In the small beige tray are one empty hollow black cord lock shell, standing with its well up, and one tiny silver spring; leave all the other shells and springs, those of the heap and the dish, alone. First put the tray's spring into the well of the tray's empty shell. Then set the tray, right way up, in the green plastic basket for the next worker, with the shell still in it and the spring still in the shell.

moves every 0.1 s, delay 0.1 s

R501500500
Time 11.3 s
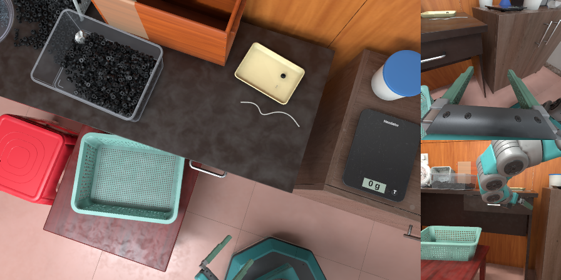C583 R524763204566536566568508427080e524709133

R500497500
R500491500e499492500
R501484501e499483500
R501477501e500478500
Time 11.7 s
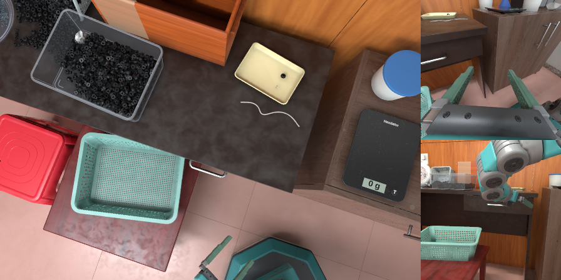C583 R524759204566536566568508427080e524705133

R501474500e501478500
R500477500e500480499
R500479500e499480499
R501480500e499480500
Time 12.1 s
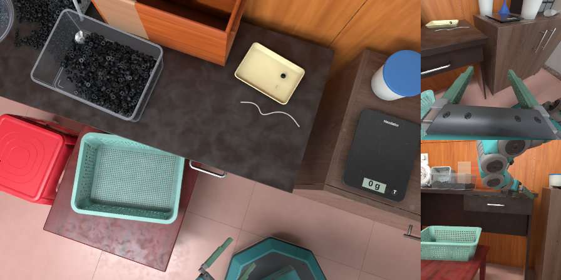C583 R524748204566536566568508427080e525696133

R501481500e499480500
R500480501e499480500
R500482501e498481500
R501489500e497485500
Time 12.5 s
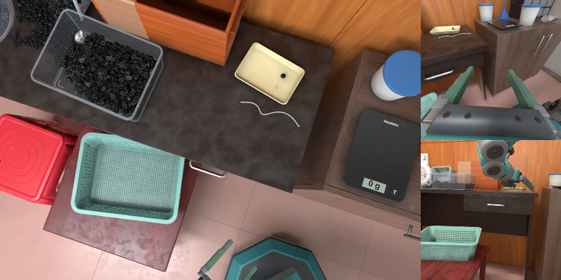C583 R524740204566536566568508427080e525687133

hold
hold
hold
hold
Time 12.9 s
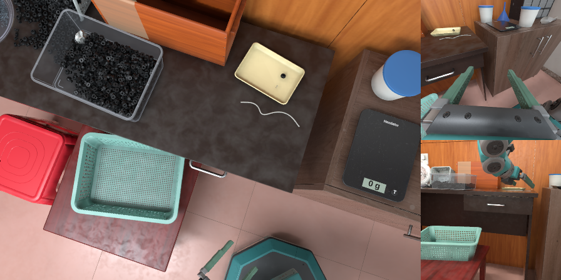C583 R524739203566536566568508427080e524685133

hold
R502499505500500500460e499501499
R503499510499499500500e500501499
R504499516e502500504
R506499523499498501500e502501505
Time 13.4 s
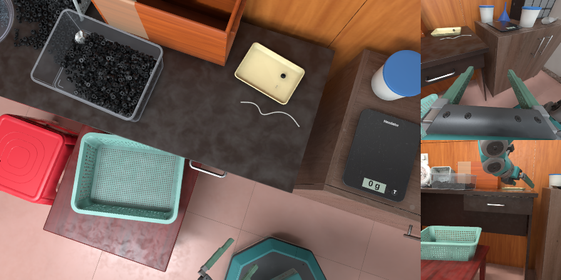C583 R524739206566536566569508428080e524686134

R507499533499497501500e502502507
R509499540498497501500e502501512
R510499546498496501500e504499520
R512498551498495501500e507497528
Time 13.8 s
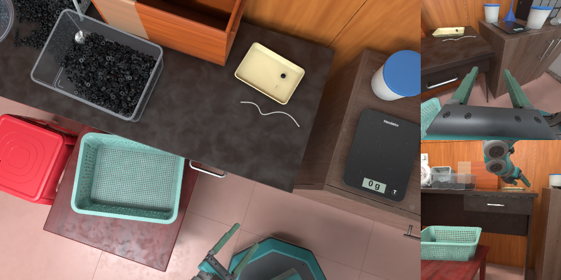C583 R527739221563539567571506429051e525686140

R512498553498495501500
R512498553498495501500
R512498553498495501500
R512499554498495502500
